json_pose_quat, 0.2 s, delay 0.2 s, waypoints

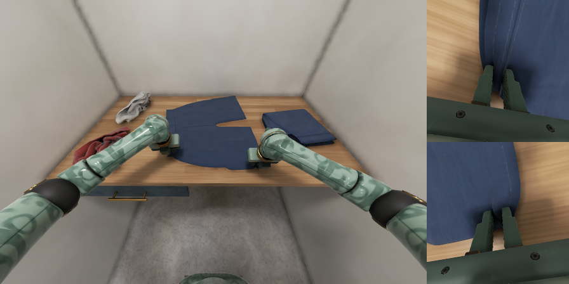R 530 -182 817, 35 1 -94, 1 -100 -1, 14. L 597 194 817, 33 3 -94, 11 -99 0, 16. Base. Head 0 46. Camera 170 0 1315, 70 0 -72, 0 -100 0
{"right": {"position": [0.530, -0.182, 0.817], "rotation": [0.005, -0.984, -0.002, -0.178], "gripper": 0.014}, "left": {"position": [0.597, 0.194, 0.817], "rotation": [0.008, -0.984, -0.056, -0.171], "gripper": 0.016}, "base": [0.000, 0.000, 0.000], "head": [-0.002, 0.799]}

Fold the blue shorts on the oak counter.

{"right": {"position": [0.530, -0.182, 0.814], "rotation": [0.008, -0.984, -0.001, -0.180], "gripper": 0.011}, "left": {"position": [0.597, 0.194, 0.814], "rotation": [0.007, -0.984, -0.055, -0.169], "gripper": 0.013}, "head": [-0.001, 0.801]}
